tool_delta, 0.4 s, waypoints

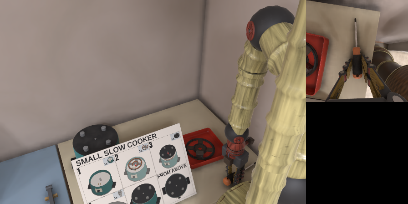R 302 951 755, 12 99 9, 59 1 -81, 30. Base. Camera 976, -2 59 80, 100 4 0

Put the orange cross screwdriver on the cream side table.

R499501501500500500491 B500500500
